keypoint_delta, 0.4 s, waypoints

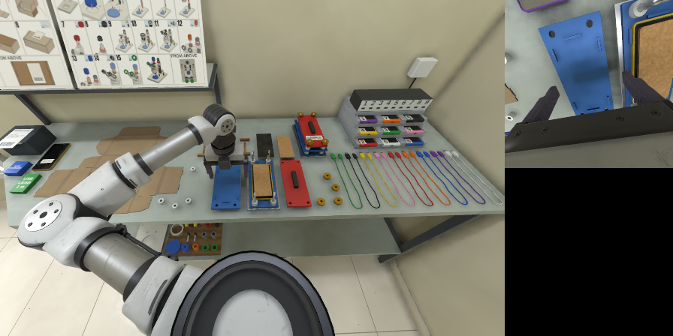R -82 512 402, 1 100 0, 100 -1 3, 108. Base. Head 0 50. Camera 574, 0 77 64, 100 0 0

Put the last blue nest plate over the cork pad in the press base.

R494506496498499499498500499 E501500
